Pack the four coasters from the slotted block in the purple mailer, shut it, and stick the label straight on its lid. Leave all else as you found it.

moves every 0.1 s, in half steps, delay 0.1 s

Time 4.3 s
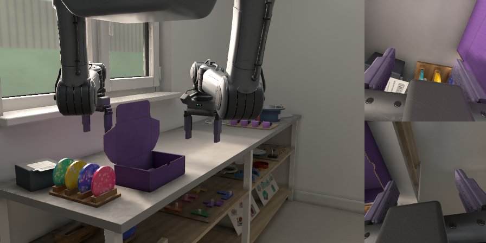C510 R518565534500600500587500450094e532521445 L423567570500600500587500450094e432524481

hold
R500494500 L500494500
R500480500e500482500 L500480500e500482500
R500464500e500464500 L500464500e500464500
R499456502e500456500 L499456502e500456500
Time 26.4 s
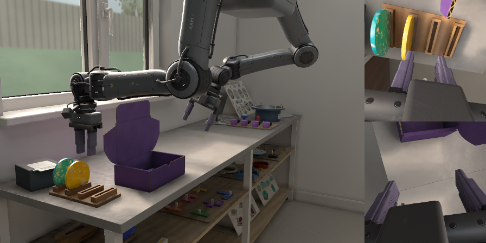C510 R514564599456589490419466547094e621492606 L421573523499600501586501449036e497510479

L484500507
hold
hold
L497526501
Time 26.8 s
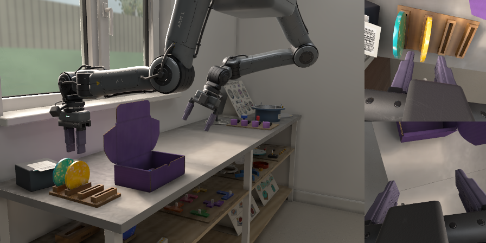C510 R514564599457589489419466547094e621492606 L417573525500600500586500449036e494509480

L500552500
L503560499
L500554500500500500464
L498534499
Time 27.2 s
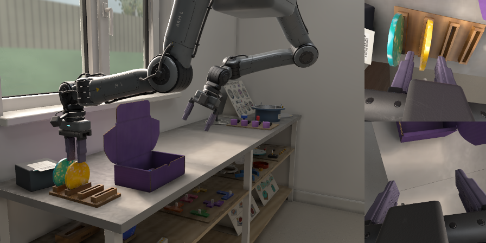C510 R514564599456589490419466547094e621492606 L417584525500600500586500449036e492508480

L500514500
hold
hold
hold
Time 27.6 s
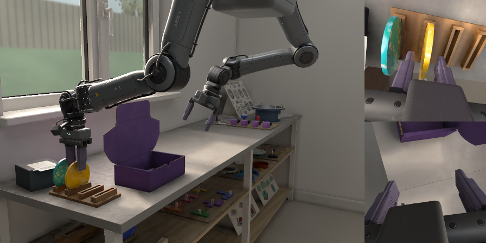C510 R514564599456589489419466547094e621492606 L417587525500600500586500449021e491508480

hold
hold
hold
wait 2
L498500499e493498491
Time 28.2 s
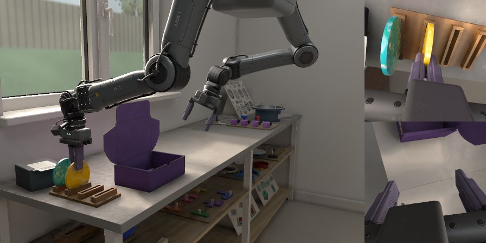C510 R514564599456589490419466547094e621492606 L417587525500600500586500449008e491508480

Le485498485
Le483496484
L500494500
L502462501502500501500e507502494
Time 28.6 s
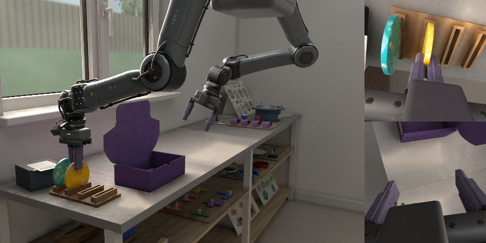C510 R514564599456589489419466547094e621492606 L417585525500600500586500449008e489508477

L512434498504500502500
L535438482510502506500
L563456468518504514500
L581470455523504518500
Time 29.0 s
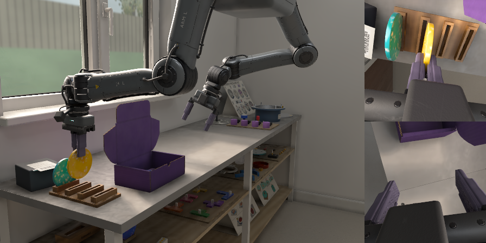C510 R514564599456589489419466547094e621492606 L424574521494600508585509448008e504512473

L584476454525502519500
L584478465527504520500
L584482480526504521500
L576492520524504521500e596474435
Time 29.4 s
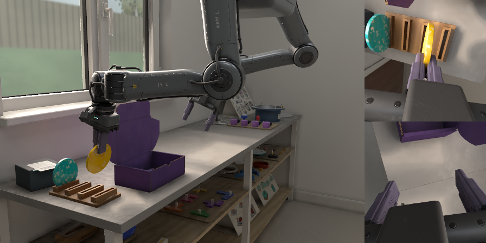C510 R514564599457589489419466547094e621492606 L442569514479594527581532450008e533510464

L566500560523504518500e563476437
L556506586520502515500e534484454
L548510593516502513500e516490476
L544510594516502513500e510496497
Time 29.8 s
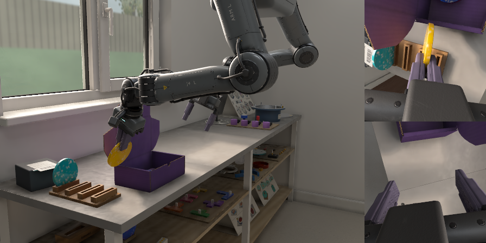C510 R514564599456589490419466547094e621492606 L456570533468585542574550455007e542506454

L544510594516502513500e511498511
L546510594516502513500e512500524
L542508588514502512500e511500531
L526506554508502507500
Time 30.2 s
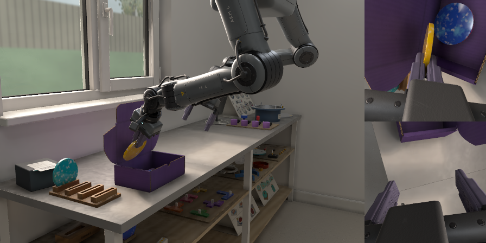C510 R514564599457589490419466547094e621492606 L465572552461576552568561460007e545506458

L508502516
hold
hold
L503530519
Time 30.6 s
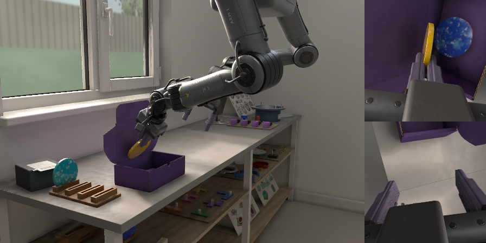C510 R514564599456589489419466547094e621492606 L466572553461576552568562460007e545506459

L507560535
L503564536
L500554522
L499534508
